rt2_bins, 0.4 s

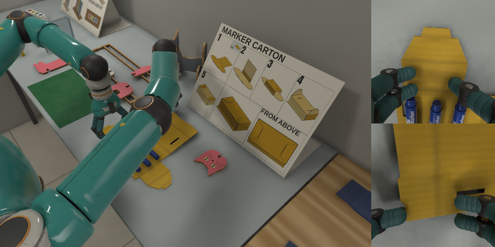R 597 69 16, -12 0 -99, -99 -2 12, 49, tips 0 -36 128, 12 30 130, -12 30 131. L 428 103 19, -2 -12 -99, 100 1 -2, 36, tips 0 27 144, 12 -28 145, -12 -26 146. Base. Camera 158 -535 712, 47 52 -71, 74 -68 -1

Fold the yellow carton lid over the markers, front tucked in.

0 122 128 145 128 128 128 185 128 130 128 128 128 128 128 128 128 128 128 128 128 128 128 183 128 128 128 128 127 128 128 128 128 128 128 128
